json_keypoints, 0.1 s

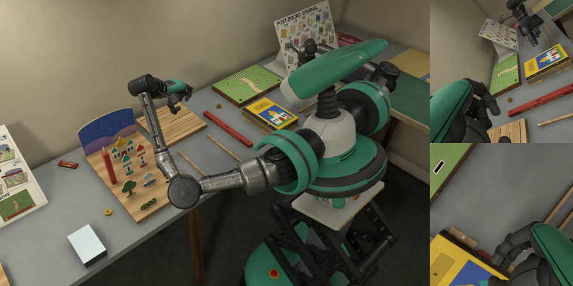R 437 -242 91, 1 76 -65, -1 -65 -76, 14, tips 15 32 124, 24 61 125, 7 61 126, -10 41 66, -22 39 59. L 481 287 262, 6 -26 -96, -23 94 -26, 17, tips 17 -24 106, 17 -69 108, 7 -43 74, -10 -40 66, -21 -39 59. Base. Camera -327 832 992, 56 -47 -68, -65 -76 0
{"right": {"points": [435.8, -332.7, 169.0, 437.1, -230.6, 103.8, 436.7, -252.6, 78.1], "thumb": [15.1, 32.5, 124.2], "index": [23.9, 61.2, 125.2], "middle": [6.5, 61.4, 125.6], "ring": [-9.7, 40.5, 66.2], "little": [-21.6, 39.4, 59.1]}, "left": {"points": [473.4, 317.5, 377.3, 476.5, 304.0, 256.7, 485.0, 269.4, 266.4], "thumb": [16.6, -24.3, 106.5], "index": [17.2, -69.4, 107.8], "middle": [6.5, -43.1, 74.2], "ring": [-9.9, -40.4, 66.1], "little": [-21.1, -39.5, 59.2]}, "base": [0.0, 0.0, 0.000]}

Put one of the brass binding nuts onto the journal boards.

{"right": {"points": [435.8, -333.8, 180.6, 437.3, -233.4, 112.6, 437.0, -256.2, 87.5], "thumb": [15.0, 32.1, 124.2], "index": [24.0, 61.2, 124.9], "middle": [6.5, 61.2, 125.5], "ring": [-9.7, 40.6, 65.8], "little": [-21.5, 39.4, 58.8]}, "left": {"points": [473.6, 317.6, 377.2, 476.6, 304.1, 256.5, 485.2, 269.5, 266.3], "thumb": [16.6, -24.3, 107.0], "index": [17.5, -69.7, 108.1], "middle": [6.6, -43.4, 73.4], "ring": [-9.9, -40.5, 66.3], "little": [-21.6, -39.5, 58.5]}}
